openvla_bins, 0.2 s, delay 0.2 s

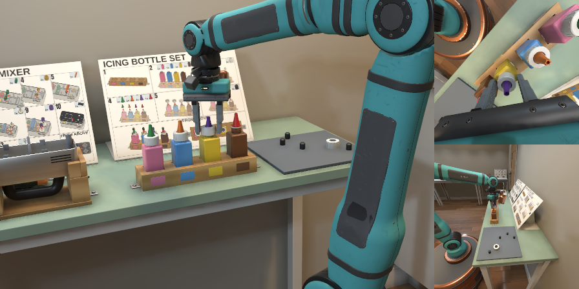R -21 -42 1370, 4 95 31, -98 -1 17, 44. Camera 506, -4 -95 -31

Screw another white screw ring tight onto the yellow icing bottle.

128 128 128 125 49 102 102
